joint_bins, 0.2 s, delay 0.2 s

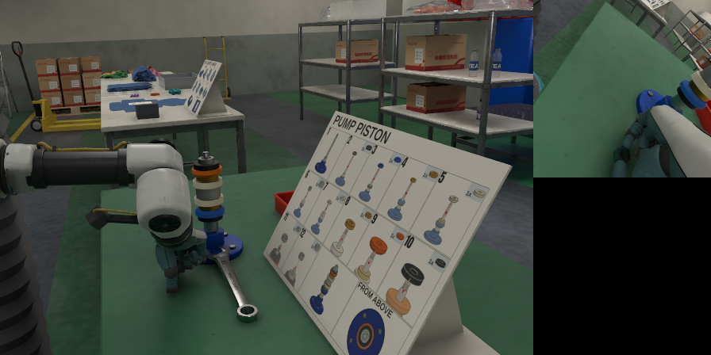R joints 9 36 74 75 -79 -84, 389 -383 796, 1 4 -100, 37 93 4, 6, tips 18 31 106, 18 61 108, 6 43 70, -10 40 62, -21 39 56. Torso joints 444. Base. Camera 241 -1144 1209, 38 88 -29, 91 -40 -4

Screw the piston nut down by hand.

124 135 141 133 127 138 0 128 128 128 128 128 128 128 128 126 128 129 127 128 128 127 128 128 128 128
